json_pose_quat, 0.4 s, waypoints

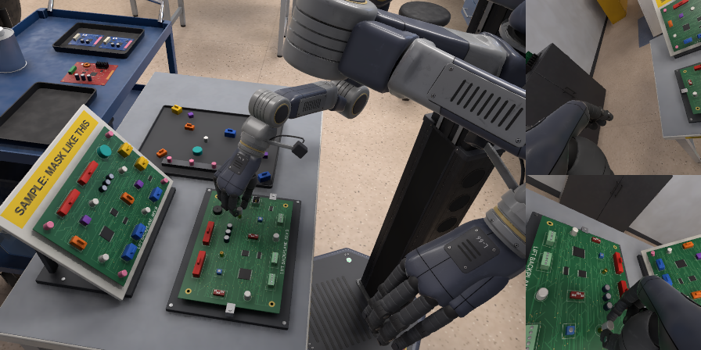R 425 -27 57, 0 0 -100, 85 53 0, 3, tips 15 33 124, 16 59 125, 6 44 73, -10 40 64, -21 39 58. L 328 382 308, 0 0 -100, -100 0 0, 96, tips 15 12 123, 21 -106 124, 4 -106 125, -13 -107 122, -28 -104 102. Base. Camera 596 540 751, -26 -66 -70, -94 33 4
{"right": {"position": [0.425, -0.027, 0.057], "rotation": [0.000, 0.485, 0.875, -0.001], "gripper": 0.003, "thumb": [0.015, 0.033, 0.124], "index": [0.016, 0.059, 0.125], "middle": [0.006, 0.044, 0.073], "ring": [-0.010, 0.040, 0.064], "little": [-0.021, 0.039, 0.058]}, "left": {"position": [0.328, 0.382, 0.308], "rotation": [0.000, 0.707, -0.707, -0.001], "gripper": 0.096, "thumb": [0.015, 0.012, 0.123], "index": [0.021, -0.106, 0.124], "middle": [0.004, -0.106, 0.125], "ring": [-0.013, -0.107, 0.122], "little": [-0.028, -0.104, 0.102]}, "base": [0.000, 0.000, 0.000]}

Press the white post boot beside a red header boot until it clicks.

{"right": {"position": [0.425, -0.029, 0.052], "rotation": [0.000, 0.485, 0.875, 0.000], "thumb": [0.015, 0.034, 0.124]}}
